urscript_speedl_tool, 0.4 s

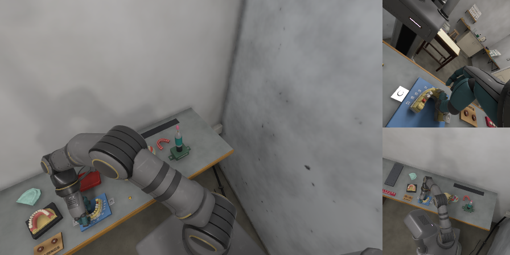R -350 639 178, 1 100 0, 36 0 -93, 12, tips 15 23 90, 15 57 91, 6 37 62. Base. Head -39 48. Camera 687, 0 74 68, 100 0 0

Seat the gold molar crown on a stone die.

speedl(in_tool([0.057, -0.046, -0.035, 0.00, 0.00, 1.25]), a=5)
rq_move(217)
set_thumb([0.000, 0.000, 0.000])
set_index([0.000, 0.000, 0.000])
set_middle([0.000, 0.000, 0.000])
set_base([0.000, 0.000, 0.000])
set_head([0.00, 0.00])
